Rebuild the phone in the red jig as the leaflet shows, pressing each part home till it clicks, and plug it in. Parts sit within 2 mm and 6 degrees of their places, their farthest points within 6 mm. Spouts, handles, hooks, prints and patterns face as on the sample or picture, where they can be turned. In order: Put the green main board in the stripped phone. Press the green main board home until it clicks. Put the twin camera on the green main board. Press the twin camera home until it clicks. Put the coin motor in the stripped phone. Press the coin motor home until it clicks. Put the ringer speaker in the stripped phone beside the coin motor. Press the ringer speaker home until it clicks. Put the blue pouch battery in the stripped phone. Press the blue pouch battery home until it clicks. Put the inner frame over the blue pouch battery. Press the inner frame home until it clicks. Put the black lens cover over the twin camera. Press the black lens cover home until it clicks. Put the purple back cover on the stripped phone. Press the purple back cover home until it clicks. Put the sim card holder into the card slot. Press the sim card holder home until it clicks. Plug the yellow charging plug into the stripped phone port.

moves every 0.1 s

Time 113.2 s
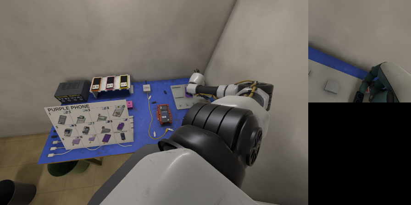C555 R589671382500600510600500493012t518527607i518564608m506544564r490541557l479540552e589579314 E453555

R478482493500492500500
R474486492499491500500r500501499l500501499
R464491488499487500500
R455495485499482500500e505511490
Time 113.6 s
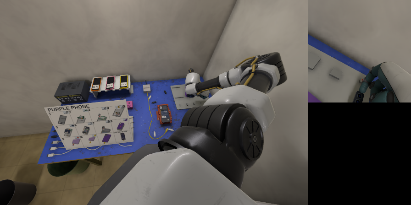C555 R581666379500600509600500504012t518528607i518564608m506545563r490542556l478541551e587562323 E453555

R449496483500479500500e515548464
R446497482500477501500e511570452
R444498483501473501500
R443498484501468500500
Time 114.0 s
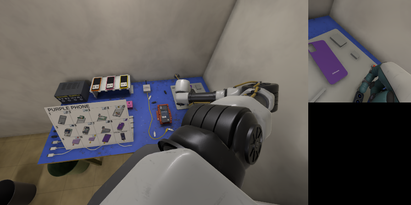C555 R560665373496600508594501533012t518528607i518564608m506545563r490542556l478542551e591583308 E453555

R445499484501462500500
R446499485500458500500
R449500486500457500500
R451500487501457501500
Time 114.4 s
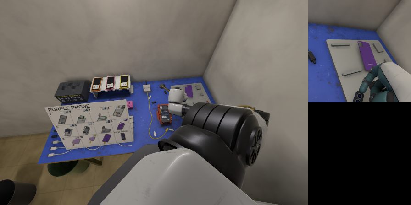C555 R537665366492600505559501581012t518528607i518564608m506545563r490542556l478542551e588599294 E453555

R453501487501457501500
R454502487500458501500
R459506489500463501500
R467509491500471501500
